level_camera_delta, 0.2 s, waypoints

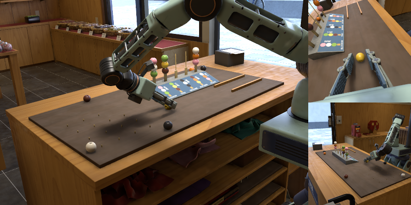R 26 425 1127, 60 59 54, 66 0 -75, 41. Base. Camera 468, -2 35 94, 100 5 0

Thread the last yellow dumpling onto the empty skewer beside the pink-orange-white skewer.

R500504500500500500500 B500500500
